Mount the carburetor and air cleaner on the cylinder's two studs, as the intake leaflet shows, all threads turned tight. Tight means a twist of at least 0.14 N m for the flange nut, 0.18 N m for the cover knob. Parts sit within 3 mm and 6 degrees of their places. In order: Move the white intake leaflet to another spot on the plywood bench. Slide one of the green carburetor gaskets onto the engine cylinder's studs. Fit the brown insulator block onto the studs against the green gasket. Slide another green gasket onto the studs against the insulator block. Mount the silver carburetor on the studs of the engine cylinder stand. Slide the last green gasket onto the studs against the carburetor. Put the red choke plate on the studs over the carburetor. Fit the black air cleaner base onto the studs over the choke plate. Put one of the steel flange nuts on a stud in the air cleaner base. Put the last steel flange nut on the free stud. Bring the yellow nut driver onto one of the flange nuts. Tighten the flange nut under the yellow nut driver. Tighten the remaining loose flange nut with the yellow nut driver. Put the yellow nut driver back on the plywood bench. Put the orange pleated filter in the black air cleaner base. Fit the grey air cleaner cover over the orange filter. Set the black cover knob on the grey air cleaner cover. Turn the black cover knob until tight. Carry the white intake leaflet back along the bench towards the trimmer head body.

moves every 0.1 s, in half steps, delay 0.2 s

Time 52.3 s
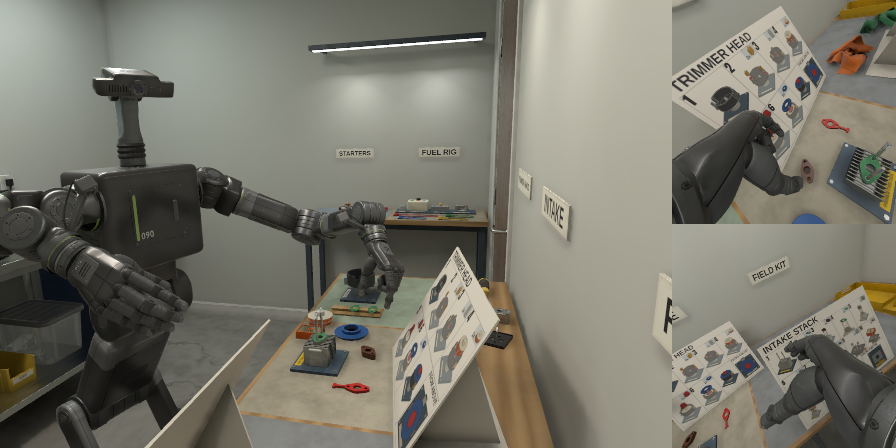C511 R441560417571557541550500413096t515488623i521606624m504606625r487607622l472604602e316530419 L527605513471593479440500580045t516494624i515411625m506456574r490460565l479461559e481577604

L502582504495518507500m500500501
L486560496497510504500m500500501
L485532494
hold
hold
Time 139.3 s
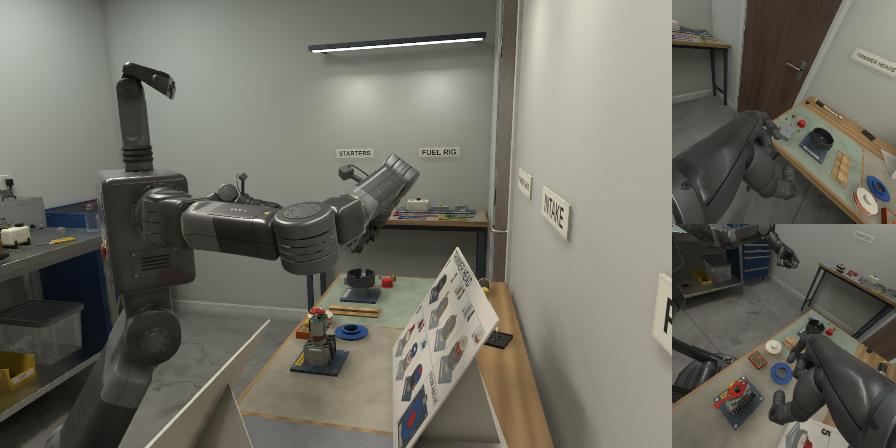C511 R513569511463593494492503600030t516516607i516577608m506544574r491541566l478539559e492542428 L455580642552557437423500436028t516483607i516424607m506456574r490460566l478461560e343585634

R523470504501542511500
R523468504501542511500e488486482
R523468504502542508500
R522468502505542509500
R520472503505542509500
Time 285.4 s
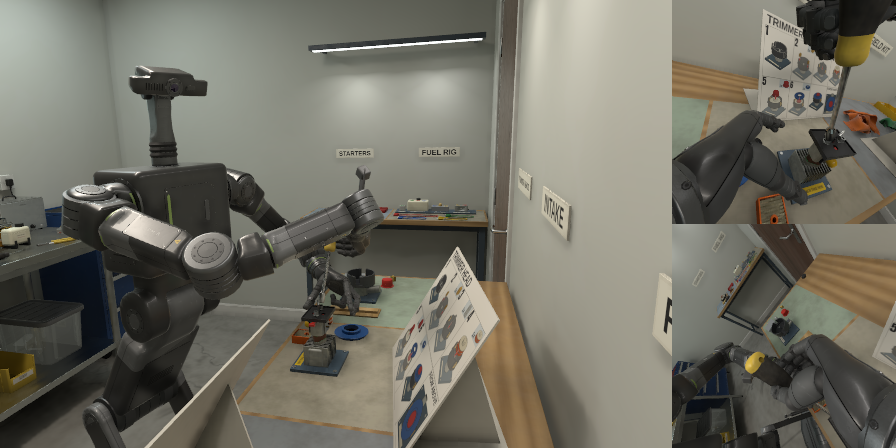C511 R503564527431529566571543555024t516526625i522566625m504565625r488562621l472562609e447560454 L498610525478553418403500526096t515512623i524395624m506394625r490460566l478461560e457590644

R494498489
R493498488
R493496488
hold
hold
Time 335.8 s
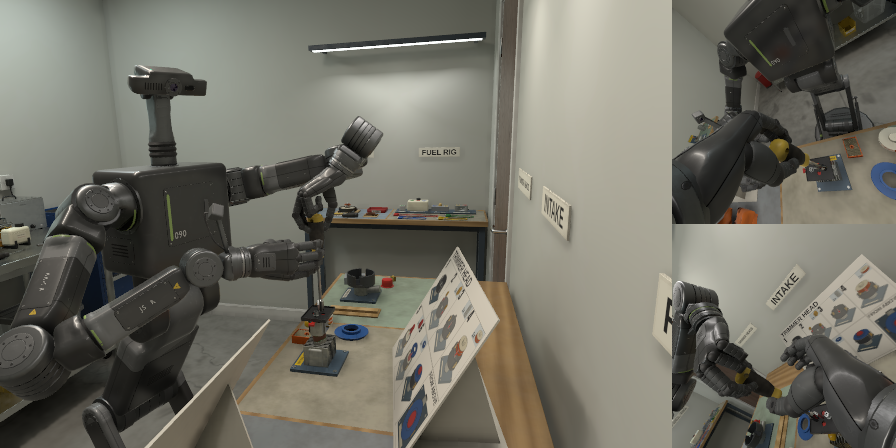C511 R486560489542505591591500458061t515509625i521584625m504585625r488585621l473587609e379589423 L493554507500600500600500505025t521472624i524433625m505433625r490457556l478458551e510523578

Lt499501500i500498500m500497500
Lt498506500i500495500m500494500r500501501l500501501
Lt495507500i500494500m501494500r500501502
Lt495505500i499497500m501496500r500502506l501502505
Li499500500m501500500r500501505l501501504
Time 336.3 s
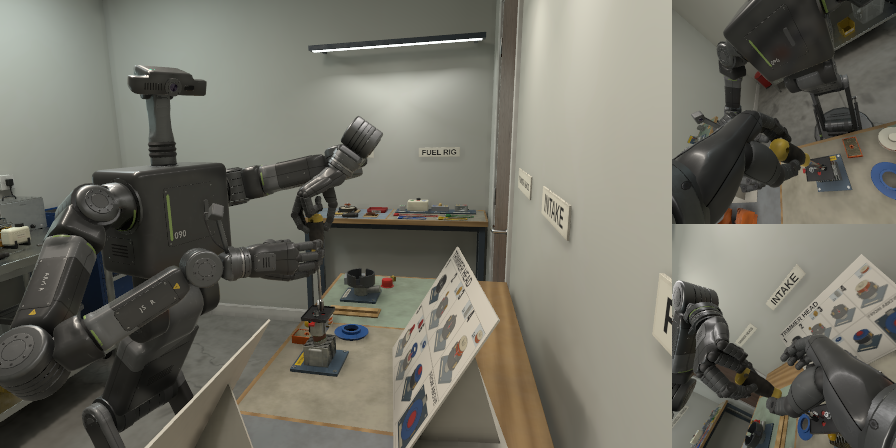C511 R486560489542505591591500458061t515509625i521584625m504585625r488585621l473587609e379589423 L493554507500600500600500504034t520477624i524428625m505428625r490458556l478458551e510523578

Lt498500500l501501506
Li500501500r500500502l500501504
Lr500500502l500501504
Lr500500502l500500502
Lr500500502
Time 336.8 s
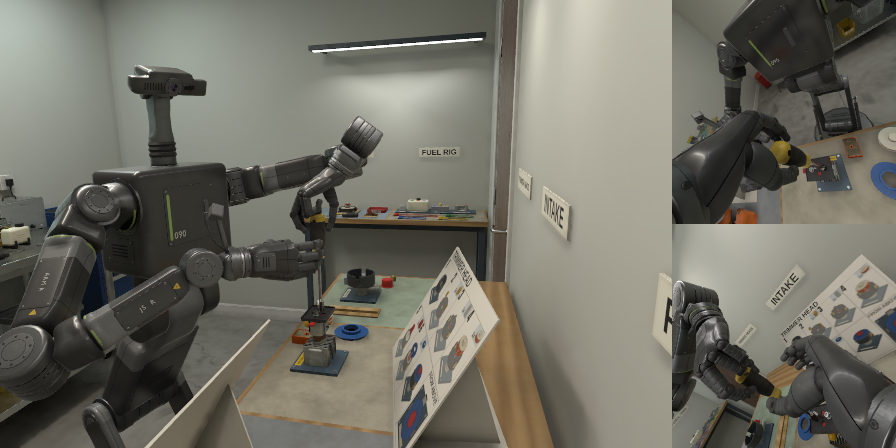C511 R486560489542505591591500458061t515509625i521584625m504585625r488585621l473587609e379589423 L493554507500600500600500504039t516480624i524426625m506426625r490459563l478461558e510523578

Lr500500502
Lr500500502
hold
hold
hold
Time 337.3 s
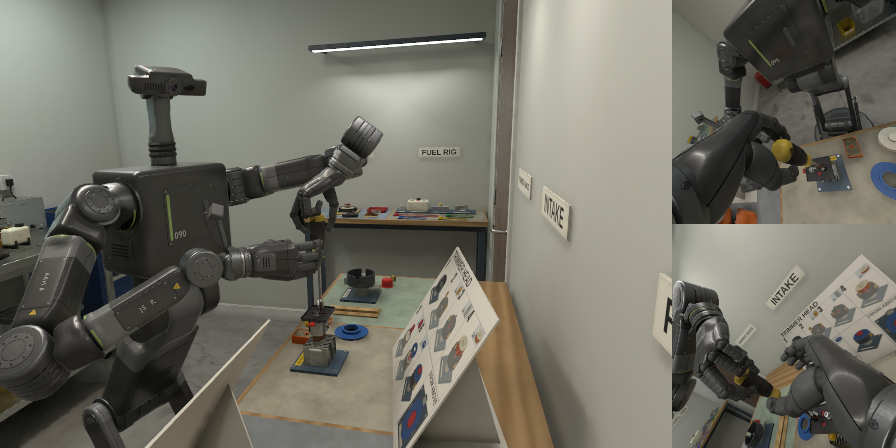C511 R486560489542505591591500458061t515509625i521584625m504585625r488585621l473587609e379589423 L493554507500600500600500504039t516480624i524427625m506426625r490459565l478461560e510523578

hold
hold
hold
hold
L498494501t499501500i500499500m500499500
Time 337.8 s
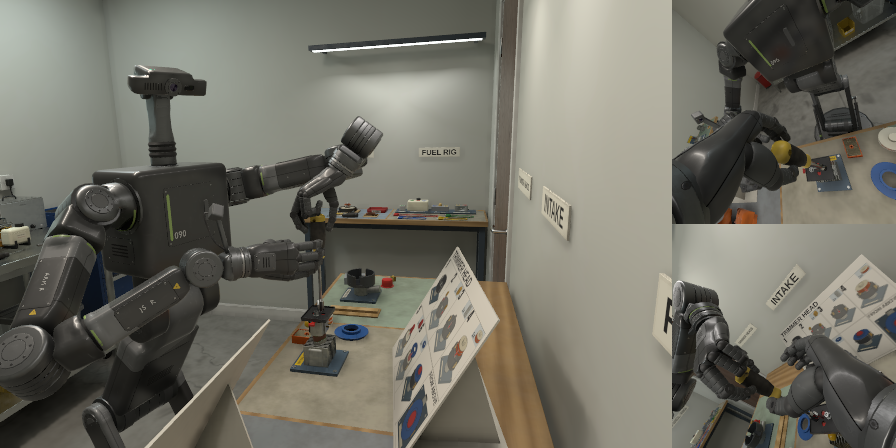C511 R486560489542505591591500458061t515509625i521584625m504585625r488585621l473587609e379589423 L493554507500600500600500504039t516480624i524427625m506426625r490459566l478461560e510523578

L498474501t499506500i500494500m500494500
L498450501t500503500i500497500m500497500e493474492
L500440500503494501500t500507500i500493500m500493500e491464491
L503444496504486500500
L506460494510474501500
L510474492513466502500
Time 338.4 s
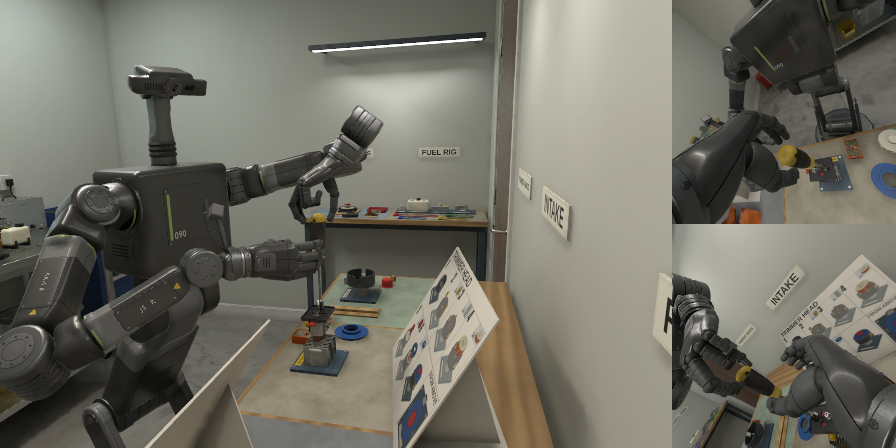C511 R486560489542505591591500458061t515509625i521584625m504585625r488585621l473587609e379589423 L493546507500600501600500506050t515485624i524421625m506421625r490459566l478461560e508518576

L511484492515460503500
L512488493516458505500
L512492493515458506500e497488506
L513496495515460506500
L515500494515460506500
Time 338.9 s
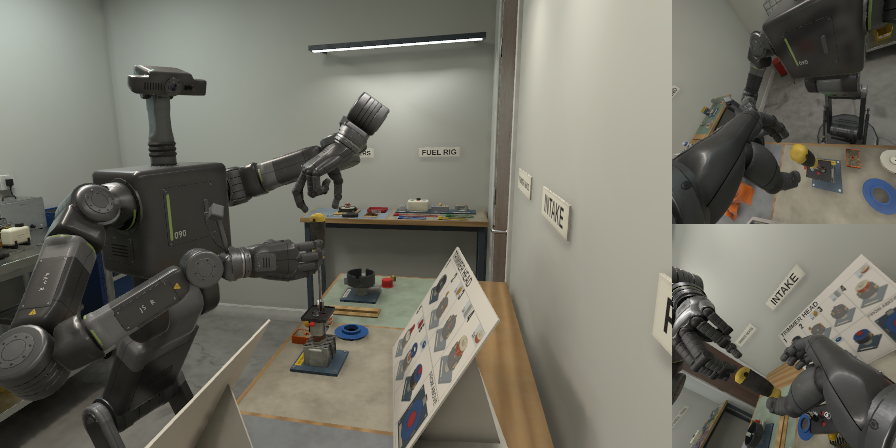C511 R486560489542505591591500458061t515509625i521584625m504585625r488585621l473587609e379589423 L496541505495599512594500535055t515488624i524418625m506418625r490459566l478461560e507515576

L515504494513460507500
L517508493512460509500
L518510495512460509500
L518512495510460510500e501500518
L517514498510458510500e503502521
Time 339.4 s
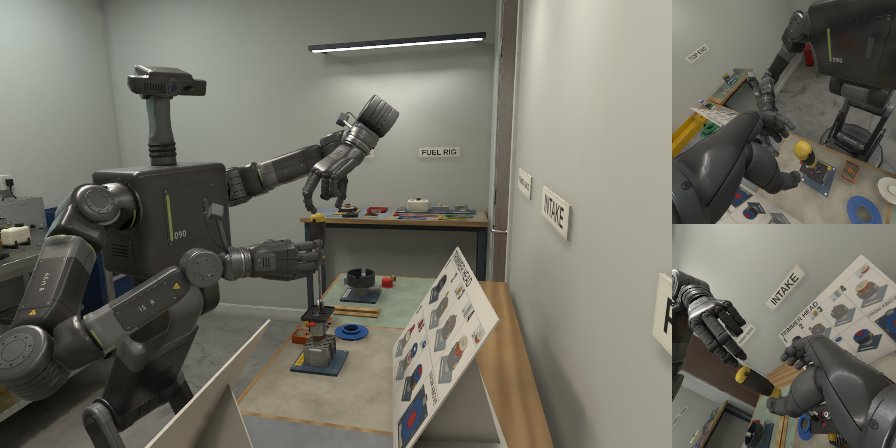C511 R486560489542505591591500458061t515509625i521584625m504585625r488585621l473587609e379589423 L499542503484597520577500563055t515488624i524418625m506418625r490459566l478461560e508515578

L515516499508460511500e504508523
L515520499509460513500e505514522
L518524499508460514500e505516527
L516526500508458514500e506516531
L515528503505460513500e504516537
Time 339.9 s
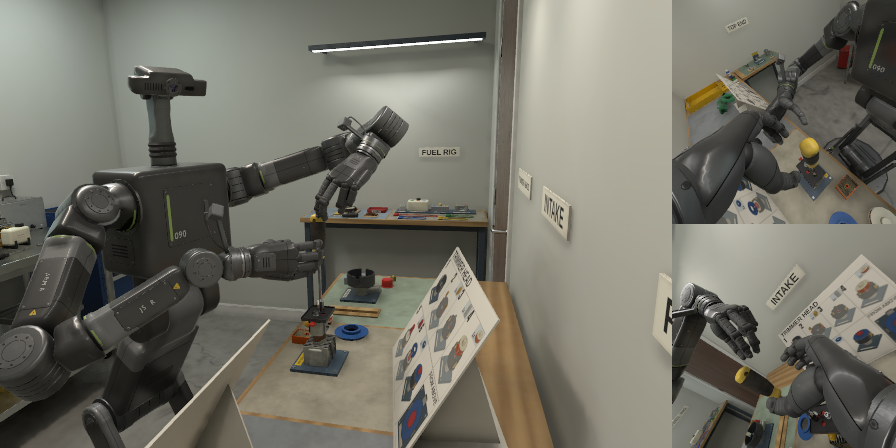C511 R486560489542505591591500458061t515509625i521584625m504585625r488585621l473587609e379589423 L503546502468593520552500585055t515488624i524418625m506418625r490459566l478461560e508517583

L515528506505460513500
L515530506503460514500
L513532507504458516500
L511538508502460517500
L510540510501460515500
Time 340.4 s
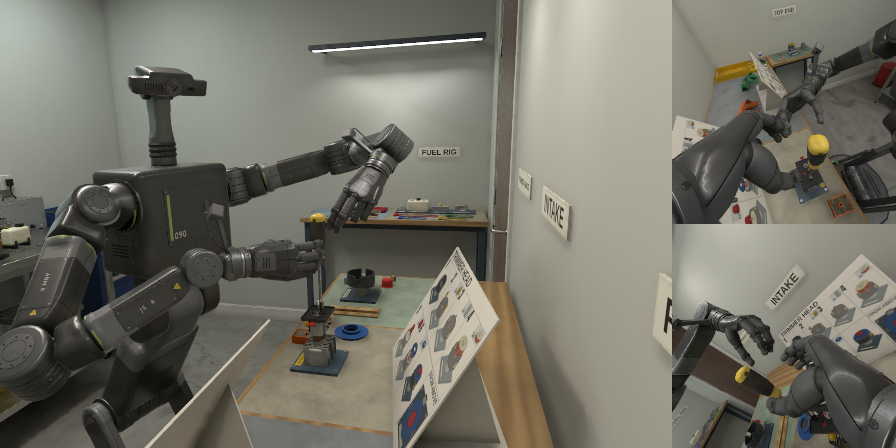C511 R486560489542505591591500458061t515509625i521584625m504585625r488585621l473587609e379589423 L507554502451586509518500598055t515488624i524418625m506418625r490459566l478461560e509521592

L509542513499460514500e495516553
L508544514499458514500
L505546518497458515500
L503550519497460515500
L501554522497460515500
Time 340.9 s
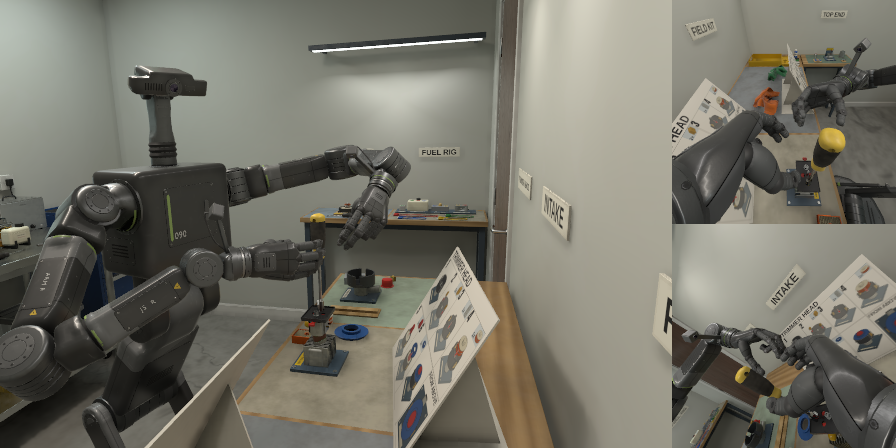C511 R486560489542505591591500458061t515509625i521584625m504585625r488585621l473587609e379589423 L509564504440579491485500599055t515488624i524418625m506418625r490459566l478461560e508526605

L499556523494460515500
L496560525494460515500
L495562528493460513500
L491566530492460514500e474520557
L489570534492458514500e472518557
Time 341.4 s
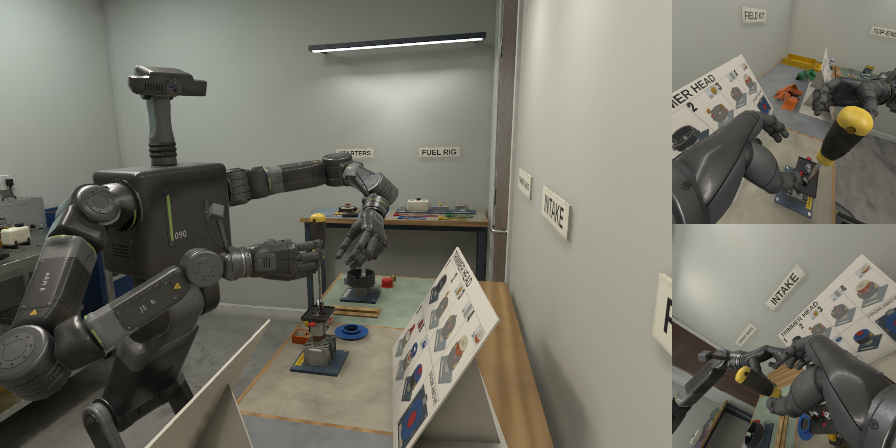C511 R486560489542505591591500458061t515509625i521584625m504585625r488585621l473587609e380589423 L509577508437571467454500589055t515488624i524418625m506418625r490459566l478461560e504533619

L485574535491458512500
L483576536491460512500
L483578539488460511500
L481582540488460511500
L478586544487460509500
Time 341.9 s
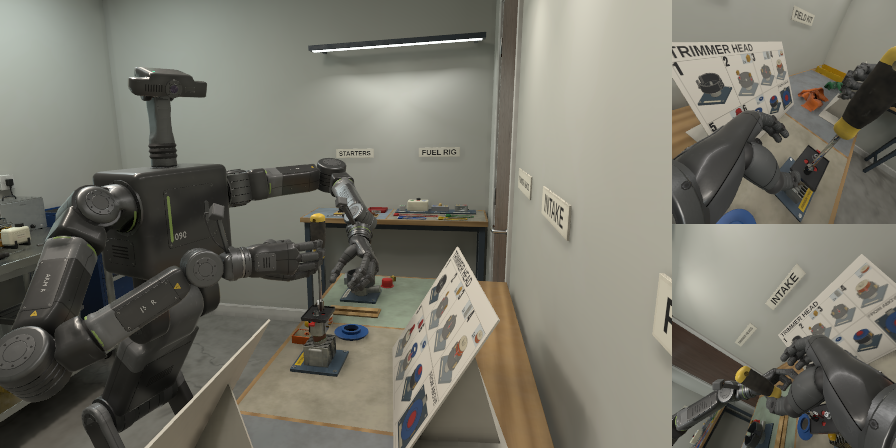C511 R486560489542505591591500458061t515509625i521584625m504585625r488585621l473587609e380590423 L507593515444562445430500571055t515488624i524418625m506418625r490459566l478461560e497540631

R498500501t500503500i500497500m500497500r500497500l500496500 L479580541488462507500
R505502513t500505500i500495500m500495500r500495500l500495500 L484556529493474504500
R511506528 L492522511496488502500
R522506548t500504500i500498500m500499500 L498502501
R527506558t501515498i500493499m500497499
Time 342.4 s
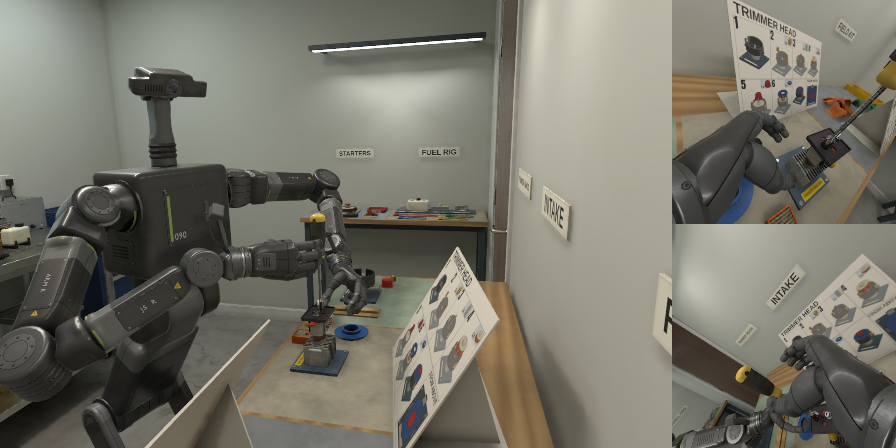C511 R486560491542505591591500458054t515512625i521581625m504581625r488581621l473582609e382592425 L503610523459553426413500549055t515488624i524418625m506418625r490459566l478461560e492548638

R530502563t500502500i500498500m500499500e555540559
R526502559t500498500i500501500e548532554
R515500540 L499498498
hold
hold
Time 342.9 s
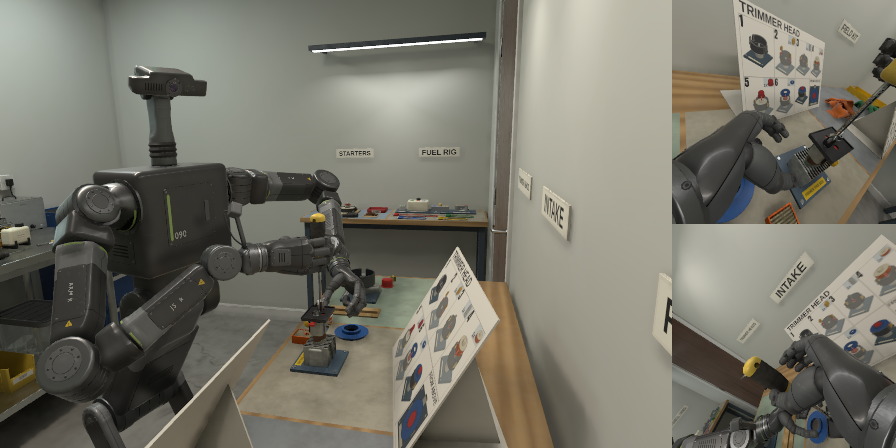C511 R493561505542505591591500458048t515516624i521579625m504579625r488580621l473582609e393601436 L503610523459553426413500549055t515488624i524418625m506418625r490459566l478461560e492548638

Rt500503500i500497500m500498500r500497500l500496500
Rt500509500i500492500m500492500r500492500l500490500
Rt500512500i500488500m500488500r500488500l500486500
R500498500t500511500i500488500m500488500r500488500l500487500
Rt500510500i500488500m500488500r500488500l500488500
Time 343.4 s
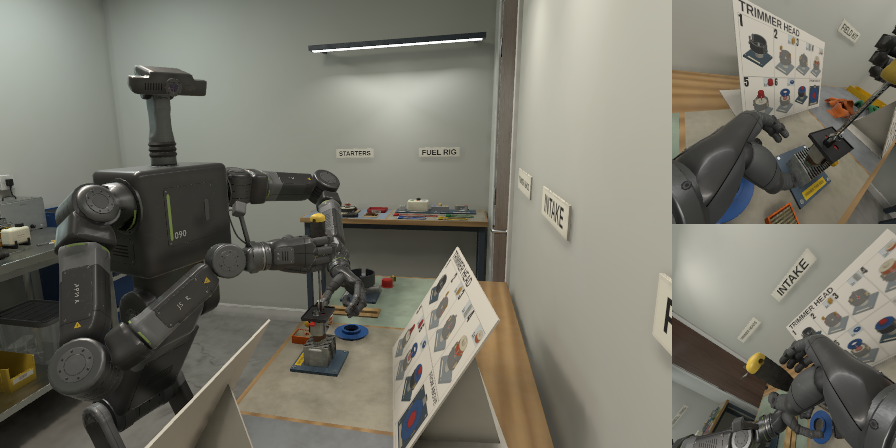C511 R493561505542505591591500458040t515520624i521574625m504575625r488575622l473575609e393601437 L503610523459553426413500549055t515488624i524418625m506418625r490459566l478461560e492548638

Rt500500499i500499500m500498500r500495500l500498500
Rt501515496i499494498m500500499
Rt503530489i499488495m500497497r500499499
Rt504539483i499481493m500493496r500496499
Rt504535485m500491496r500494498
